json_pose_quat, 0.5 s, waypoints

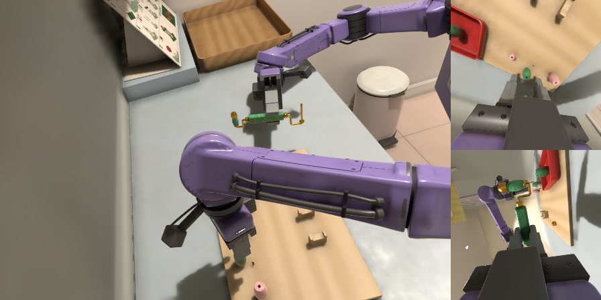R 540 52 109, -8 100 -2, -1 -2 -100, 19. L 592 358 86, 0 0 -100, -60 80 0, 37. Base. Camera 476 623 604, 23 -67 -71, -97 -15 -18
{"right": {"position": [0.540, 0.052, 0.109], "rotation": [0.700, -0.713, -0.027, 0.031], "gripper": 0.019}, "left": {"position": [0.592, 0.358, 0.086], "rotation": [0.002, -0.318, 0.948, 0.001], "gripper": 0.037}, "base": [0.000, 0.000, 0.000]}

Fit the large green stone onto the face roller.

{"right": {"position": [0.540, 0.051, 0.109], "rotation": [0.701, -0.712, -0.027, 0.031], "gripper": 0.000}, "left": {"position": [0.589, 0.369, 0.082], "rotation": [0.000, -0.310, 0.951, 0.004]}}
